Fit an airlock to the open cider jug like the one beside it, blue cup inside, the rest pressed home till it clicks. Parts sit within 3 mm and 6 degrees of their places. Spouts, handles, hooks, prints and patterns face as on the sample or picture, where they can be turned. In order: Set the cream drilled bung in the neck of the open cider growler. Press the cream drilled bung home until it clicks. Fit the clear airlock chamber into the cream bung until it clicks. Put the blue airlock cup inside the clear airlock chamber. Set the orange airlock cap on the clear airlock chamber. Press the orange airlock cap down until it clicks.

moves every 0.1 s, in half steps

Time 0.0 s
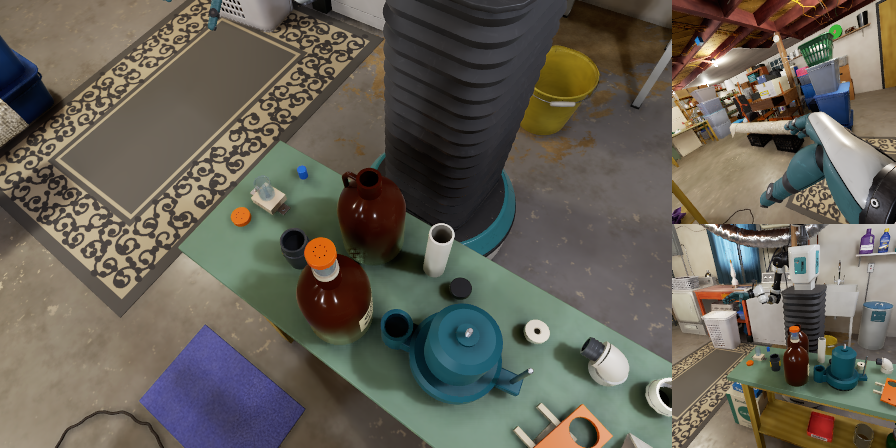C561 R419625439441543432420469551096t515488623i521606624m504606625r487607622l472604602e511644517

R501498497
B498502504
B494508514
B489516528
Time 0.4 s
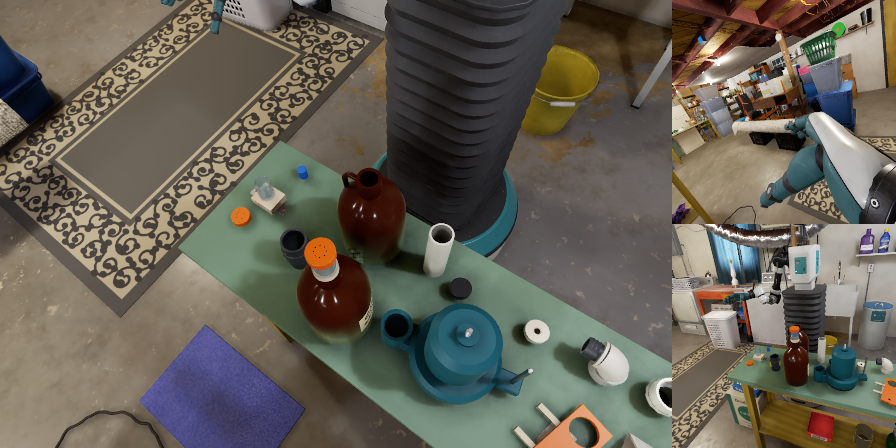C561 R422626435443544430418470548096t515488623i521606624m504606625r487607622l472604602e512644516

B483523542
B478529552
B473534561
B470537568
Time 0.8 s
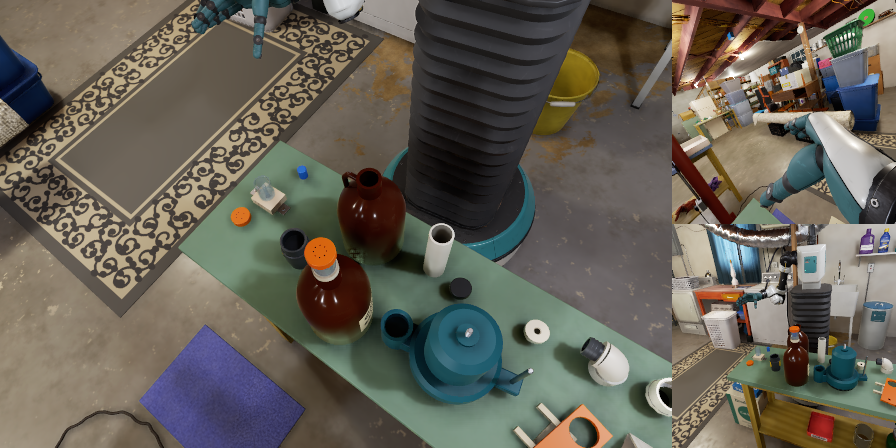C561 R446625411455543422411469534096t515488623i521606624m504606625r487607622l472604602e520645508

B468539574
B468539573
B469538572
B471535567
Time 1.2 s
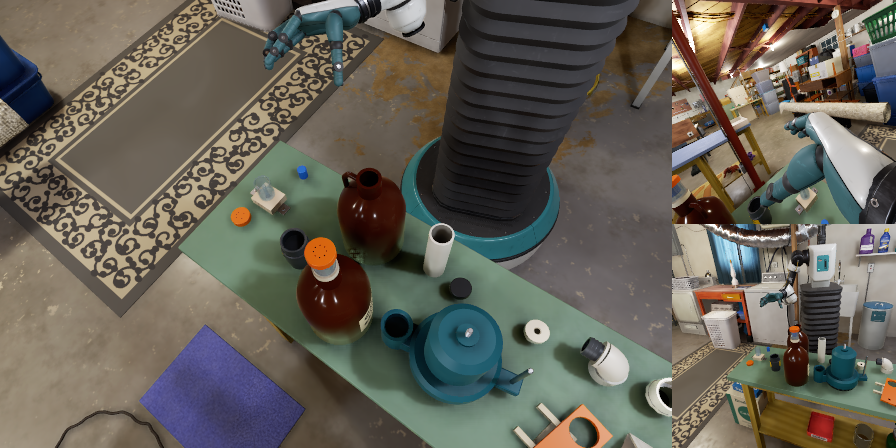C561 R482625389473543414406469514096t515488623i521606624m504606625r487607622l472604602e532644499

B475532560
B479527550
B484521539
B490514525
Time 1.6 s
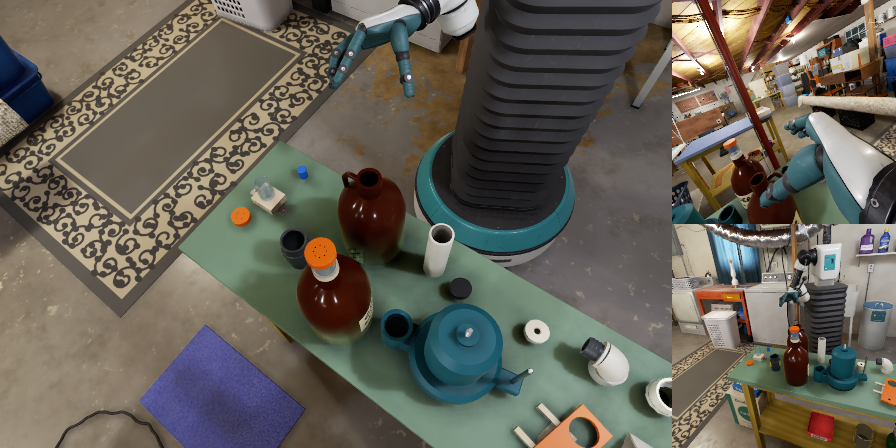C561 R507625379486543411405469500096t515488623i521606624m504606625r487607622l472604602e541644494

B495506511
hold
hold
hold
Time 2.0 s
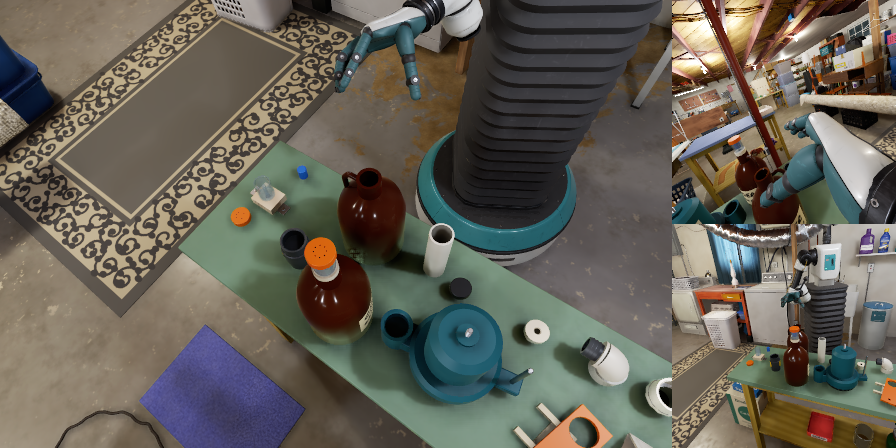C561 R508625378487543411405470499096t515488623i521606624m504606625r487607622l472604602e542644494

hold
hold
R504498500
R502512499e488510503
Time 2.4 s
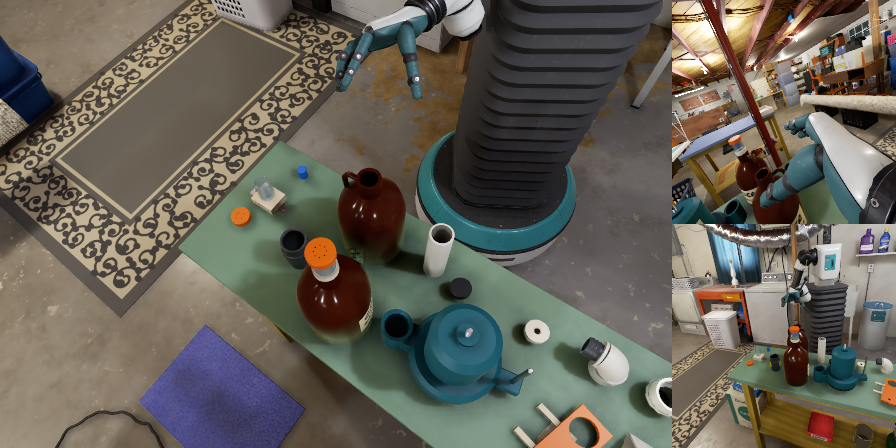C561 R509625378487543411405469499096t515488623i521606624m504606625r487607622l472604602e543644494

R499532498e490530503
R501548497e492544502
R501548497e492544502
R504544498e493542504
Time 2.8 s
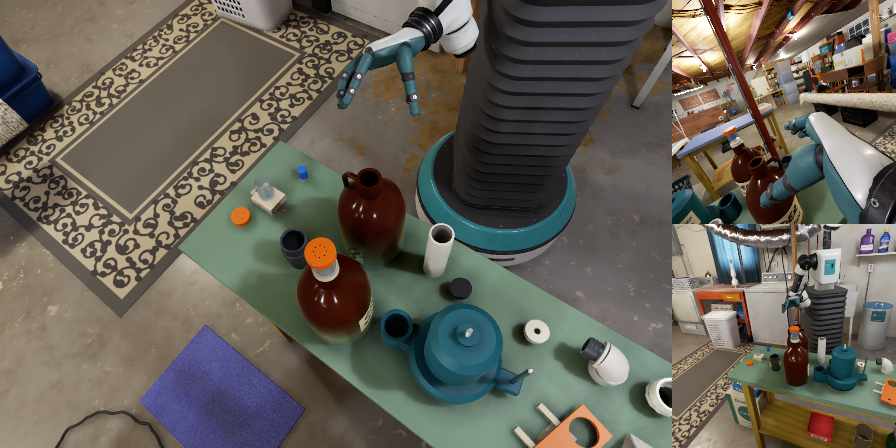C561 R508636378487543411405469499096t515488623i521606624m504606625r487607622l472604602e543652494

R504536498e489540501
R504520498e488534497
hold
hold
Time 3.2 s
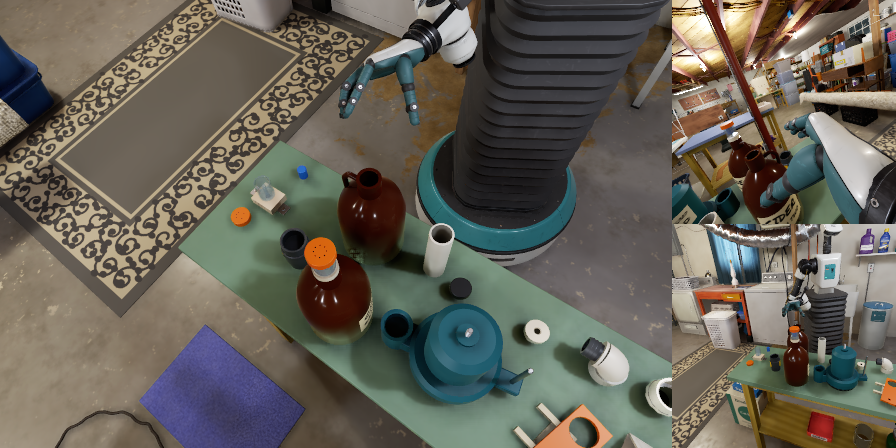C561 R508640378487543411405469499096t515488623i521606624m504606625r487607622l472604602e542659494

hold
hold
hold
hold
Ri501500500r500495501
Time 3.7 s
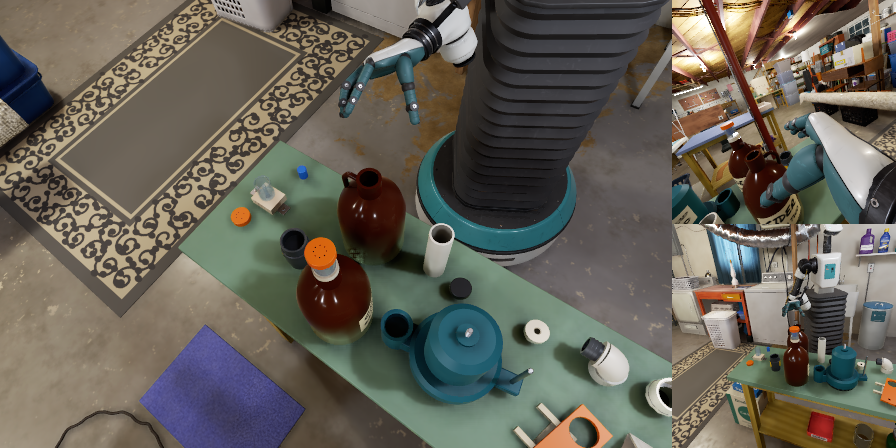C561 R508640378487543411405469499096t515488623i521606624m504606625r487607622l472604602e542659494

R502498499m501500500r500472499l501485506
Ri502500500m502500500r501440477l505454502
Rr502441452l507437478
Rr505466447l506453454
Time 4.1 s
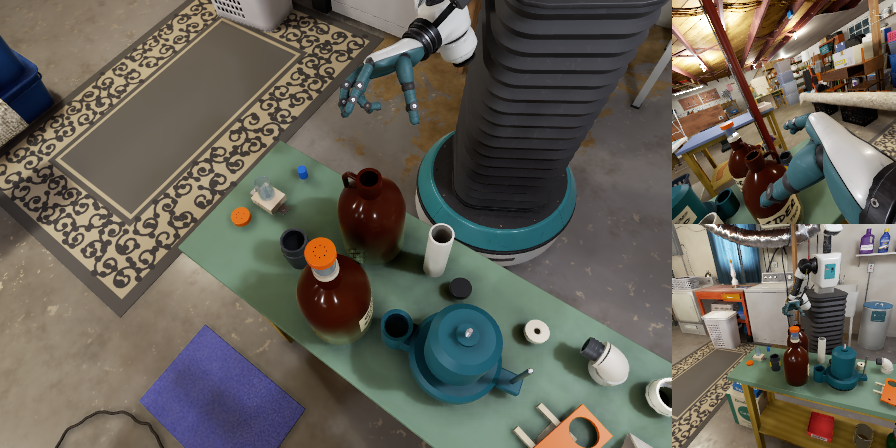C561 R508640378487543411405469499096t515488623i523605624m506606625r490542588l477546594e542659494

Rr503492468l504481457
Rr500500492l500500479
Rr500500498l501500496
R501490497503500501500t500509501i501488501m500491500r499501498l501500497
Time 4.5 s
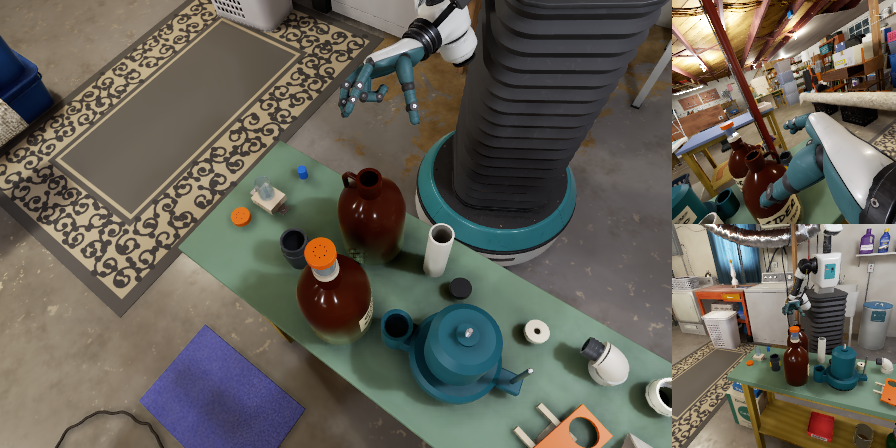C561 R508640378487544411405469499096t515488623i523605624m506606625r490540568l479538562e542659494

R499468489508502498500t500512501i501485501m500488500
R501446479514500497500t500513501i500487500m500488500l500501498
R512438465523492498500t500512500i500489500m500488500
R525442455528484498500t500512500i500495500m500488500
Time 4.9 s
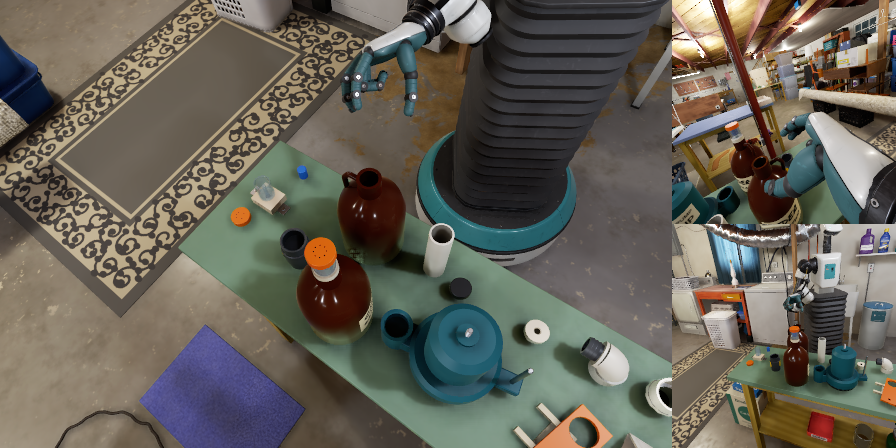C561 R509630373491554417404472492069t515504624i524587625m506590625r490541566l479539560e542661481

R539448443527476496500t500505500i500495500m500494500
R548454439523472498500t500505500i500496500m501495500
R559458438520468499500t500506500r500500499l500500499
R566460439517466498500t500501500m500498500l501500500
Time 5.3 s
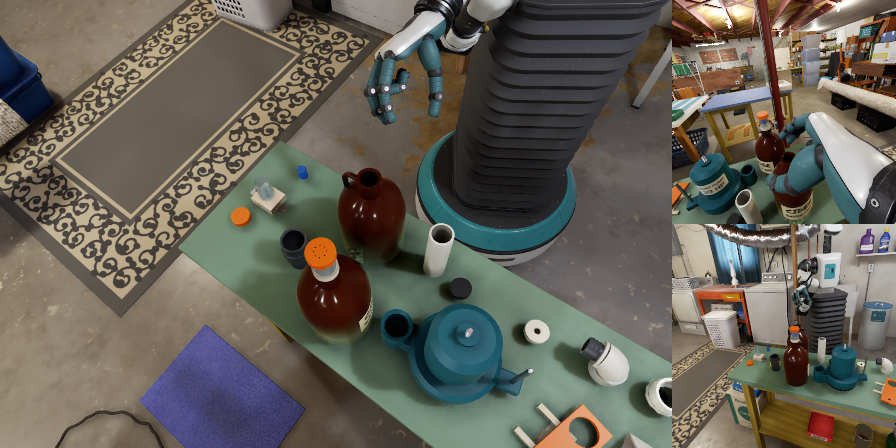C561 R521621360509567427408477468056t515512624i524582625m507583625r490541566l479539559e550661452

R573462444516466497500t500509499i500495499m500495499l500500499
R577466452516468497500t500499500i500501500m500499500l501500500
R582472458514468497500i500501500
R581480465514468497500
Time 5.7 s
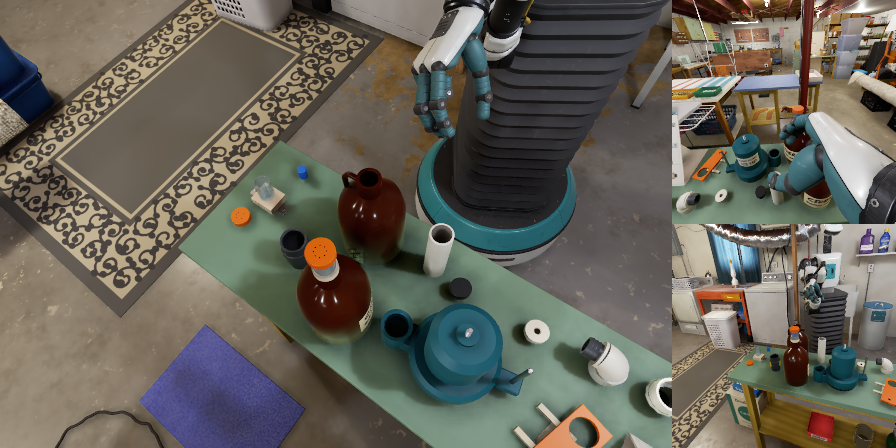C561 R538616350527575439419484444054t515512624i524582625m507582625r490541566l479539559e564654431

R578488469517468498500
R574500464518468500500
R569514455519468502500
R561530443518470505500
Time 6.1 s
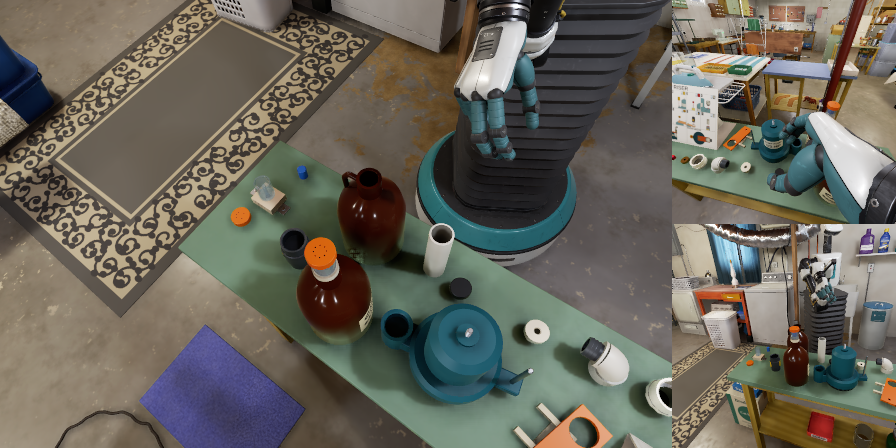C561 R553618342538582458434492425055t515512624i524582625m507582625r490541566l479539559e574646421

R553544430516474506500
R542554422514478506500
R533562422510482506500
R528568424507486505500
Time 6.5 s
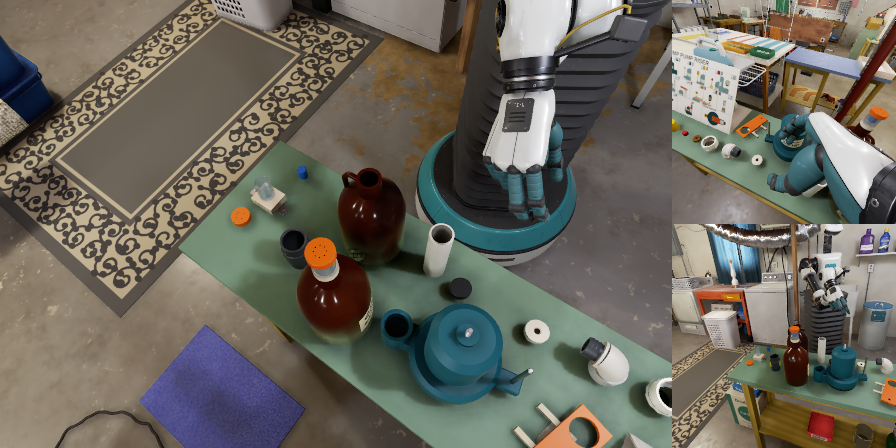C561 R562631326540587473447498415055t515512624i524582625m507582625r490541566l479539559e577642416

R523574429504490505500
R519578433504492505500
R517584438502492504500
R512588443502494504500
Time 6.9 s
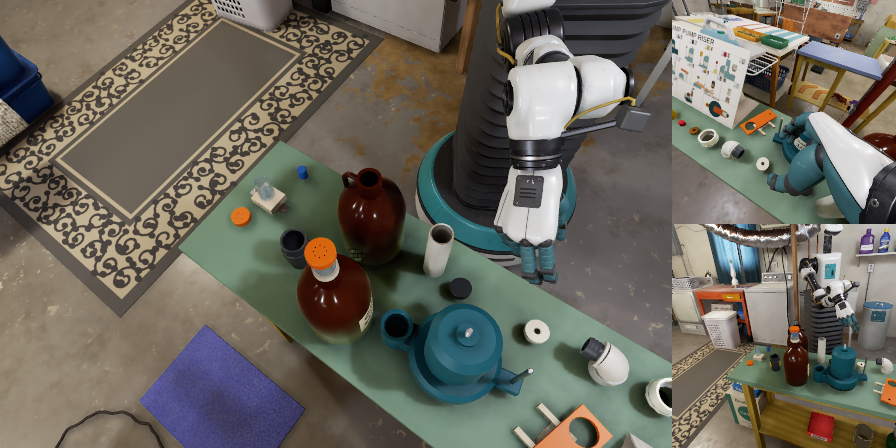C561 R566649312540589479454500411055t515512624i524582625m507582625r490541566l479539559e577640414

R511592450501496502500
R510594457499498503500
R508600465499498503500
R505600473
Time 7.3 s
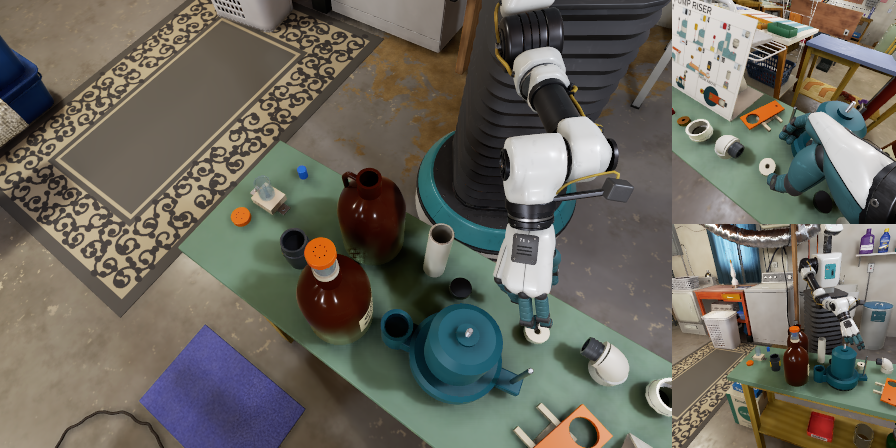C561 R568670303539590482457501410055t515512624i524582625m507582625r490541566l479539559e575638412

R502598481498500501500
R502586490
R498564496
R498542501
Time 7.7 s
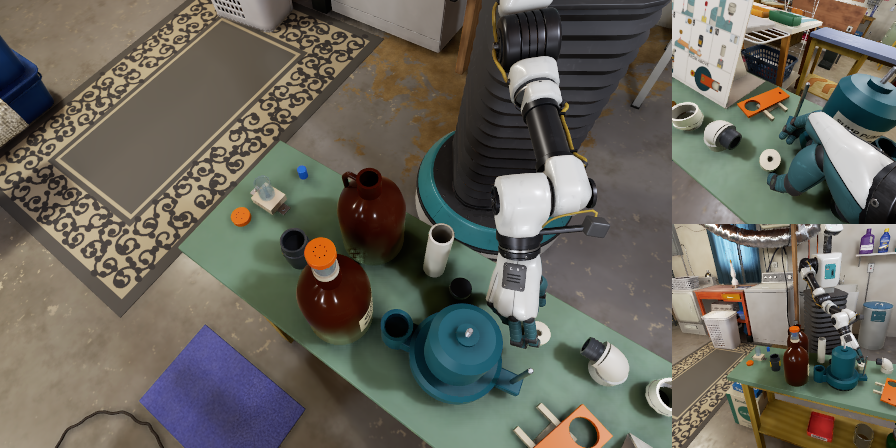C561 R568686301539590482457500410055t515512624i524582625m507582625r490541566l479539559e573637411

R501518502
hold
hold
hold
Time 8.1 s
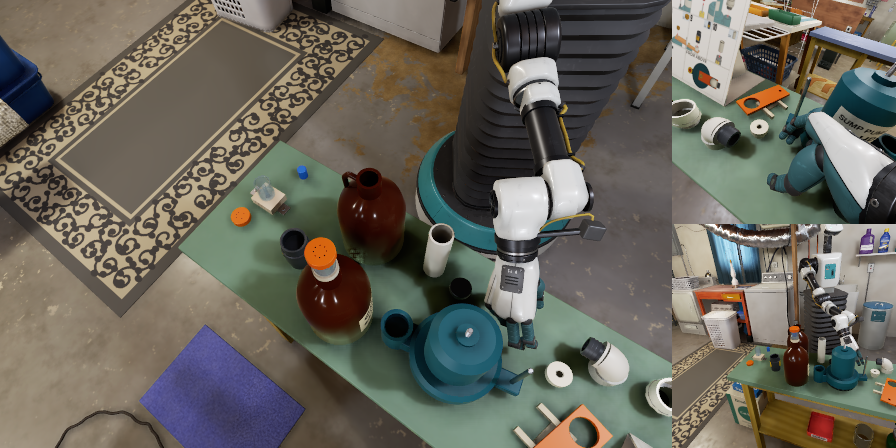C561 R568688301539590481457500410055t515512624i524582625m507582625r490541566l479539559e573637411

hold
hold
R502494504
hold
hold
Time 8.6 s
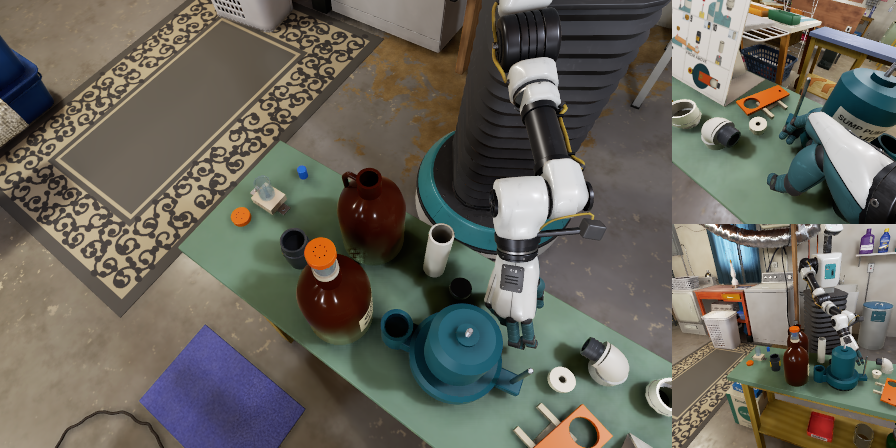C561 R568688301539590481457500410055t515512624i524582625m507582625r490541566l479539559e573637411

hold
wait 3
R500480513500494500500
R501464529500486500500
R499448543500478500500
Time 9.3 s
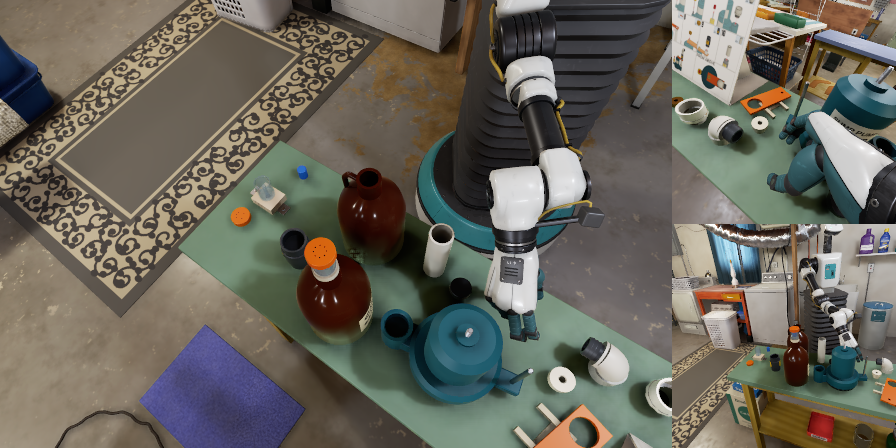C561 R568683305540590484463500407055t515512624i524582625m507582625r490541566l479539559e573639413

R497438553500474500500
R496432555500472500500
R497438553502474499500
R498450541502478499500
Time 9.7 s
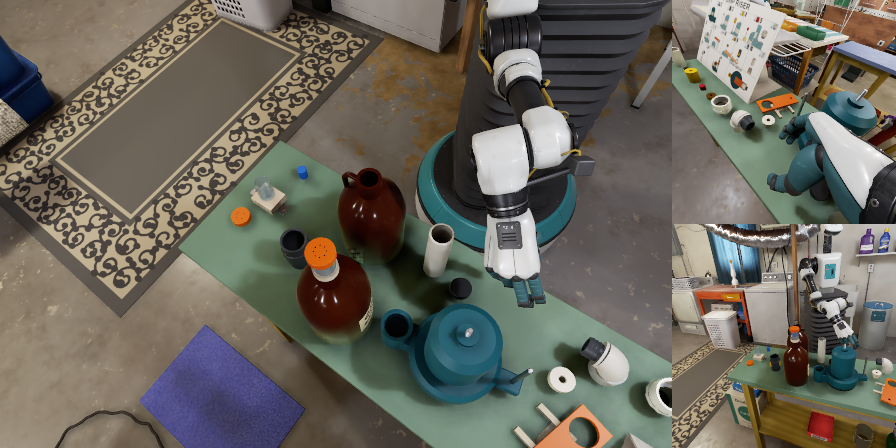C561 R567671316543590491480500402055t515512624i524582625m507582625r490541566l479539559e570645419

R499466530500484500500
R501480515
hold
hold
hold
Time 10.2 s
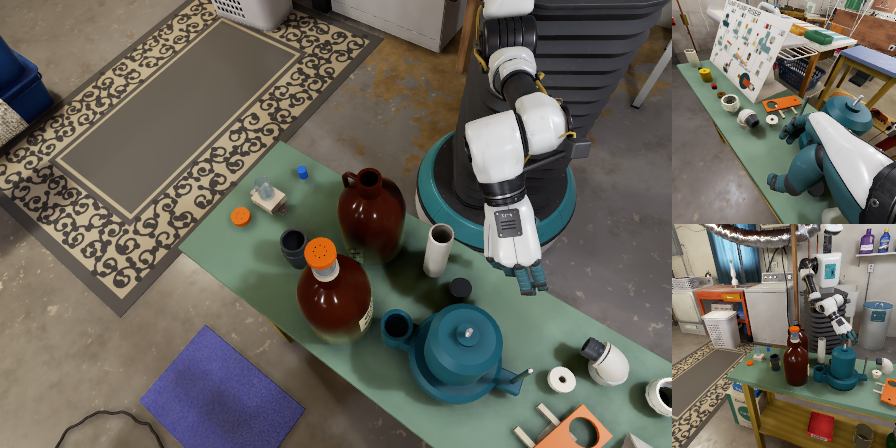C561 R567668319543590493485500401055t515512624i524582625m507582625r490541566l479539559e569646420

B501501499
B504508495
B511521487
R508496498501500502500 B517534479
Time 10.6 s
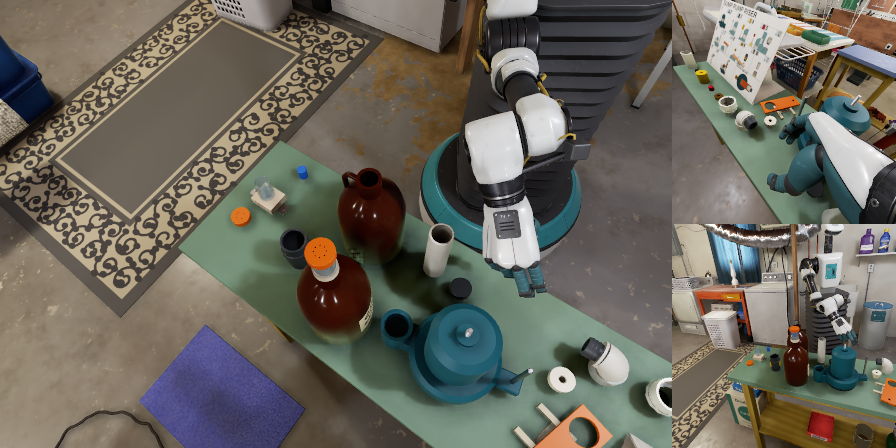C561 R566667317543590492483499402055t515512624i524582625m507582625r490541566l479539559e571646418

B521540475
B519537478
B514527484
hold
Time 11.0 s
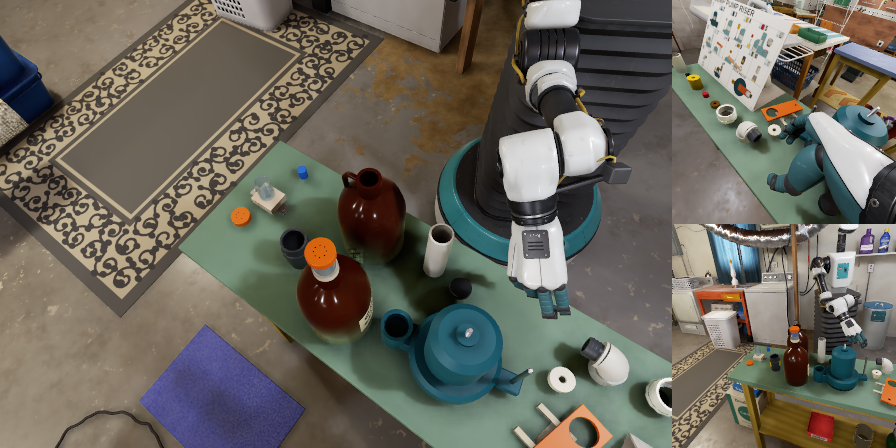C561 R573668309541591491477500403055t515512624i524582625m507582625r490541566l479539559e582646411

hold
hold
hold
hold
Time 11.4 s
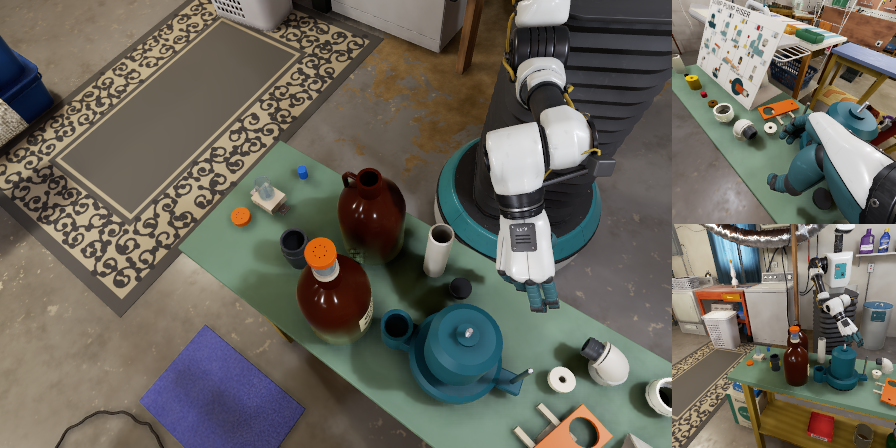C561 R570667311542590490477500403055t515512624i524582625m507582625r490541566l479539559e582646412

hold
hold
hold
hold
